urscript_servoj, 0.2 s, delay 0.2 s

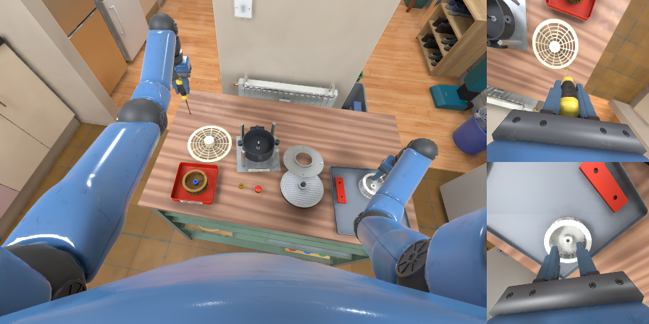R joints 43 23 73 0 -96 0, 445 -551 82, 0 1 -100, 67 74 1, 34. L joints 0 62 38 0 -100 -1, 738 213 290, 0 0 -100, 1 100 0, 27. Torso joints 845. Base. Head -1 61. Camera 97 -2 873, 49 -1 -87, -2 -100 0
servoj([0.7460, 0.4006, 1.2759, 0.0073, -1.6782, -0.0050]) # right
rq_move(164) # right
servoj([-0.0021, 1.0879, 0.6623, 0.0012, -1.7494, -0.0117]) # left
rq_move(183) # left
set_torso([0.845])
set_base([0.000, 0.000, 0.0000])
set_head([-0.0189, 1.0607])

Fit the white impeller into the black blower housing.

servoj([0.7432, 0.4017, 1.2349, 0.0050, -1.6362, -0.0046]) # right
servoj([-0.0030, 1.0890, 0.6611, 0.0007, -1.7493, -0.0108]) # left
rq_move(254) # left
set_base([0.000, 0.000, 0.0001])
